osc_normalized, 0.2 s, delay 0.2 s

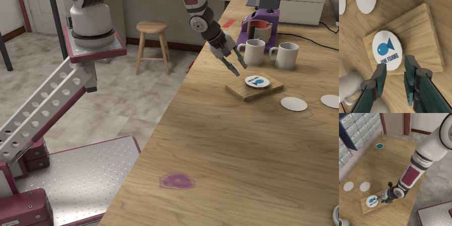R 717 -300 97, 60 -14 -79, -76 18 -62, 26. Camera 118 -1203 630, 27 77 -58, 94 -34 -2

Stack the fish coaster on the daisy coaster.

[-0.119, 0.032, 0.124, -0.001, -0.001, -0.005, -0.46]
